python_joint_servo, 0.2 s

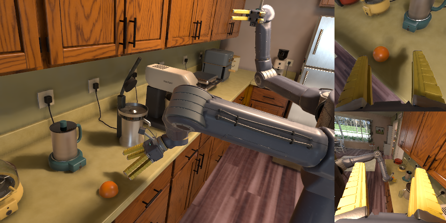R joints 84 48 -13 96 -83 94 -38, 481 -274 675, 20 98 -7, 98 -20 2, 110. L joints 105 22 -136 102 -163 96 104, 717 272 86, 64 51 -58, 62 -78 -1, 102. Camera 267 902 668, 39 -83 -40, -88 -46 10
right.servo_j([1.463, 0.830, -0.219, 1.681, -1.454, 1.646, -0.658])
right.gripper.move(0.110)
left.servo_j([1.827, 0.392, -2.368, 1.778, -2.839, 1.675, 1.820])
left.gripper.move(0.102)

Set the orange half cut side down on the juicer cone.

left.servo_j([1.811, 0.408, -2.380, 1.715, -2.822, 1.725, 1.831])
